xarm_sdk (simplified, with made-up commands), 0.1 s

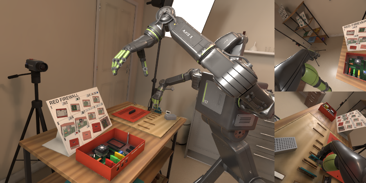R 154 -597 82, 1 1 -100, 70 71 2, 0, tips 15 41 124, 23 55 125, 6 55 125, -10 42 56, -22 42 51. L 578 120 479, 0 0 -100, -100 0 0, 96, tips 15 12 123, 21 -106 124, 4 -106 125, -13 -107 122, -28 -104 102. Base. Camera 708 723 568, -25 -93 -25, -97 23 11
right.set_servo_cartesian([154.4, -597.3, 82.4, 179.1, 0.1, 135.5])
right.set_gripper_position(0)
right.move_thumb(14.9, 41.0, 124.2)
right.move_index(23.3, 55.2, 125.4)
right.move_middle(5.9, 55.0, 125.1)
right.move_ring(-10.1, 42.2, 56.0)
right.move_little(-22.1, 42.2, 50.8)
left.set_servo_cartesian([577.6, 119.5, 478.5, 179.9, 0.1, -90.0])
left.set_gripper_position(850)
left.move_thumb(15.1, 12.0, 123.1)
left.move_index(21.1, -105.6, 124.2)
left.move_middle(4.0, -106.2, 125.3)
left.move_ring(-12.5, -106.9, 121.5)
left.move_little(-28.1, -104.4, 102.2)
base.move(0.0, 0.0, 0.0)

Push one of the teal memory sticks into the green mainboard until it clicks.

right.set_servo_cartesian([154.5, -595.2, 82.0, 179.1, 0.1, 135.5])
right.move_thumb(16.2, 56.2, 118.2)
right.move_index(21.7, 47.6, 122.5)
right.move_middle(5.5, 47.5, 121.6)
right.move_ring(-10.6, 41.7, 56.6)
right.move_little(-21.6, 41.8, 51.1)
left.set_servo_cartesian([577.8, 119.8, 478.5, 179.9, 0.1, -90.0])
base.move(0.0, 0.1, 0.0)
